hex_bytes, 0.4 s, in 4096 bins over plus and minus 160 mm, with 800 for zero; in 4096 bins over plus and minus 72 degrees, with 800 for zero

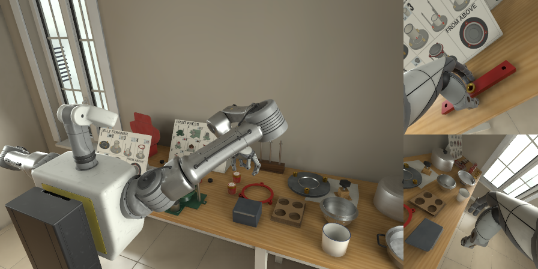R 141 654 1019, 0 100 0, 90 0 -44, 69, tips 12 8 134, 26 93 135, 7 93 135, -11 44 71. L -638 978 1407, 0 100 0, -43 0 -90, 48, tips 13 -19 134, 26 -83 135, 7 -83 135, -11 -44 71. Base. Camera 995, -3 43 90, 100 6 0

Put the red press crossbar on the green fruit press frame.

8008008008008008005598008008008008008008008008008008008007FF80280A800800800A3C80F7AB80080085C80080085C7FF800800800800800800
